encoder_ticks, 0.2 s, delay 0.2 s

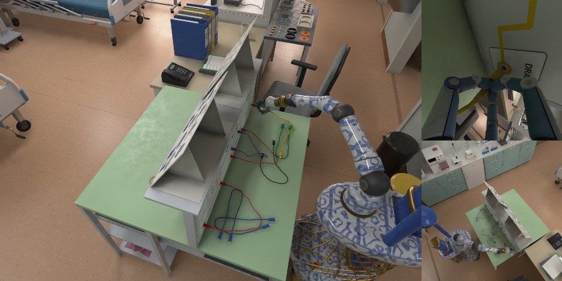R joints 61 65 26 59 30 16 -35, 652 -522 58, 76 -26 -60, 32 -65 69, 1, tips 0 -9 134, 5 3 129, -8 6 134. Torso joints 465. Base. Camera 526 790 1185, 21 -62 -75, -95 -32 0
2741,2788,2341,2723,2392,2231,1646,1,0,-9,134,5,3,129,-8,6,134,465,0,0,2048

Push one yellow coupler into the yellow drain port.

2739,2787,2337,2722,2390,2235,1648,1,0,6,122,-5,-3,120,13,-8,115,465,0,0,2049
